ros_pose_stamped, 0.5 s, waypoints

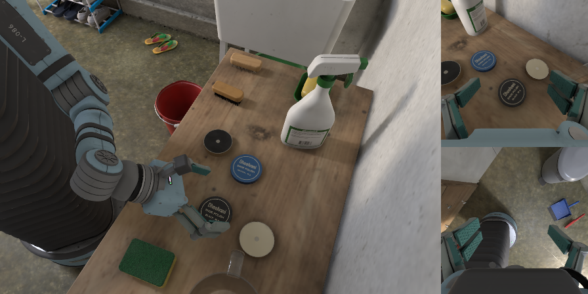R 455 -212 832, 0 0 -100, 0 -100 0, 120. L 466 512 904, 16 73 -66, 99 -12 11, 120. Camera 673 454 1448, -50 17 -85, 34 94 -1
right_pose: {position: {x: 0.4547, y: -0.2121, z: 0.8324}, orientation: {x: 1.000, y: 0.000, z: 0.000, w: 0.000}}
right_gripper: {position: 0.1199}
left_pose: {position: {x: 0.4658, y: 0.5123, z: 0.9040}, orientation: {x: -0.668, y: -0.621, z: -0.338, w: 0.232}}
left_gripper: {position: 0.1200}

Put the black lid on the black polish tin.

right_pose: {position: {x: 0.4549, y: -0.2119, z: 0.8189}, orientation: {x: 1.000, y: 0.000, z: 0.001, w: 0.000}}
left_pose: {position: {x: 0.4660, y: 0.5124, z: 0.8907}, orientation: {x: -0.668, y: -0.621, z: -0.338, w: 0.232}}
